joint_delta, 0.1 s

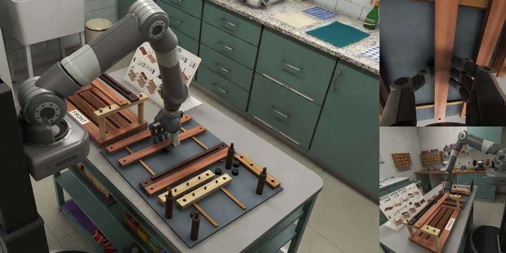R joints 13 54 15 107 -16 24 -88, 572 38 39, 1 15 -99, 6 99 15, 33, tips 0 -29 175, 30 27 177, 0 27 177, -30 27 178. Torso joints 872. Base. Camera -329 -988 1131, 57 57 -59, 74 -67 8

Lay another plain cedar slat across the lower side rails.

R505478506509499515497485t500521492i500490497m500490497r500490497 B500500500
